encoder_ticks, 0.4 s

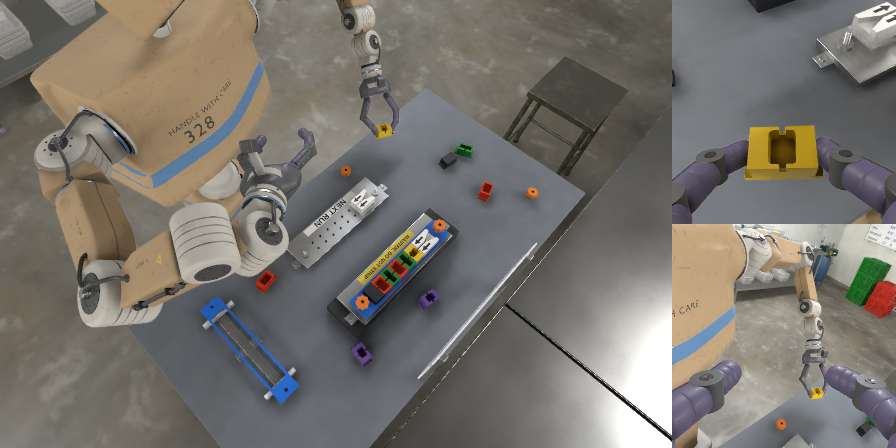R joints 93 33 -49 80 -84 59 127, 336 -87 497, -42 87 -27, 84 48 23, 55, tips 0 -36 146, 0 35 147. L joints 59 89 -108 113 0 7 149, 345 367 76, 56 -52 -65, -68 -74 0, 34, tips 0 25 145, 0 -26 146. Torso joints 584. Base. Camera 646 -453 1062, -23 42 -88, 87 49 0
3103,2423,1496,2959,1094,2718,3491,55,0,-36,146,0,35,147,2724,3064,816,3338,2052,2126,3745,34,0,25,145,0,-26,146,584,0,0,2048

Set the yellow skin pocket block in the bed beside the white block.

3103,2423,1497,2960,1094,2717,3491,55,0,-37,146,0,36,147,2862,2948,769,3311,1922,2184,3696,20,0,-6,131,0,20,120,584,0,0,2048
